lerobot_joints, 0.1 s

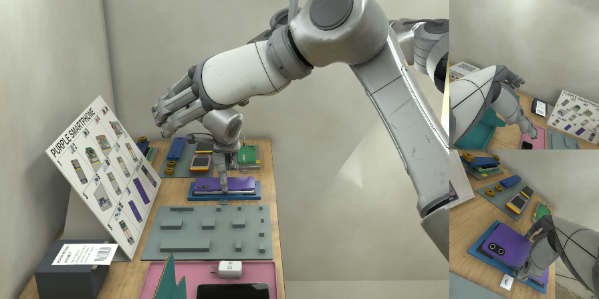R joints 80 59 -99 87 -108 90 -38, 594 -364 33, -1 2 -100, -6 -100 -2, 50, tips 11 5 134, 16 93 134, 7 49 68, -11 46 60. L joints 44 64 -4 131 65 -84 104, 612 264 442, 33 -71 -62, -89 -45 5, 104, tips 9 10 133, 25 -112 135, 7 -113 135, -11 -113 131. Torso joints 720. Base. Camera 580 985 653, 1 -93 -36, -100 1 -4
{"right_j1.pos": 79.8, "right_j2.pos": 58.6, "right_j3.pos": -98.7, "right_j4.pos": 87.2, "right_j5.pos": -107.7, "right_j6.pos": 89.6, "right_j7.pos": -38.0, "right_grip.pos": 48, "right_thumb_x.pos": 11.2, "right_thumb_y.pos": 5.3, "right_thumb_z.pos": 133.8, "right_index_x.pos": 16.5, "right_index_y.pos": 93.4, "right_index_z.pos": 133.7, "right_middle_x.pos": 6.6, "right_middle_y.pos": 49.0, "right_middle_z.pos": 67.5, "right_ring_x.pos": -10.9, "right_ring_y.pos": 46.4, "right_ring_z.pos": 60.0, "left_j1.pos": 43.6, "left_j2.pos": 64.5, "left_j3.pos": -3.7, "left_j4.pos": 131.2, "left_j5.pos": 64.8, "left_j6.pos": -84.4, "left_j7.pos": 103.6, "left_grip.pos": 100, "left_thumb_x.pos": 8.8, "left_thumb_y.pos": 9.9, "left_thumb_z.pos": 133.1, "left_index_x.pos": 24.9, "left_index_y.pos": -112.5, "left_index_z.pos": 134.8, "left_middle_x.pos": 6.5, "left_middle_y.pos": -112.5, "left_middle_z.pos": 135.3, "left_ring_x.pos": -11.4, "left_ring_y.pos": -113.3, "left_ring_z.pos": 131.3, "t1.pos": 720.1, "forward.pos": 0.0, "left.pos": 0.0, "turn_left.pos": 0.0}

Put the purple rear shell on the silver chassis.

{"right_j1.pos": 79.6, "right_j2.pos": 58.6, "right_j3.pos": -98.6, "right_j4.pos": 87.1, "right_j5.pos": -108.0, "right_j6.pos": 89.1, "right_j7.pos": -37.8, "right_grip.pos": 33, "right_thumb_x.pos": 12.2, "right_thumb_y.pos": 18.3, "right_thumb_z.pos": 133.8, "right_index_x.pos": 17.0, "right_index_y.pos": 80.9, "right_index_z.pos": 133.0, "right_middle_x.pos": 6.7, "right_middle_y.pos": 49.0, "right_middle_z.pos": 67.4, "right_ring_x.pos": -10.9, "right_ring_y.pos": 46.1, "right_ring_z.pos": 59.8, "left_j1.pos": 43.6, "left_j2.pos": 64.5, "left_j3.pos": -3.7, "left_j4.pos": 131.2, "left_j5.pos": 64.8, "left_j6.pos": -84.4, "left_j7.pos": 103.6, "left_grip.pos": 100, "left_thumb_x.pos": 8.8, "left_thumb_y.pos": 9.9, "left_thumb_z.pos": 133.1, "left_index_x.pos": 24.9, "left_index_y.pos": -112.5, "left_index_z.pos": 134.8, "left_middle_x.pos": 6.5, "left_middle_y.pos": -112.5, "left_middle_z.pos": 135.3, "left_ring_x.pos": -11.4, "left_ring_y.pos": -113.3, "left_ring_z.pos": 131.3, "t1.pos": 720.1, "forward.pos": -0.1, "left.pos": 0.0, "turn_left.pos": 0.0}
